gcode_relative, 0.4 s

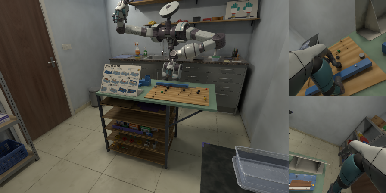R 650 -220 1495, 0 0 -100, 100 0 0, 119, tips 21 -14 152, 30 130 154, 6 130 155. L 505 283 927, 7 -1 -100, -94 -33 -6, 23, tips 24 -28 133, 26 -88 135, 9 -54 93. Base. Camera 1834 1043 1395, -70 -58 -41, -63 78 -4

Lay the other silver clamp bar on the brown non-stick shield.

T2 G91 G1 X-42.9 Y100.6 Z-10.4 A0.8 B1.4 C-0.6 S22.8
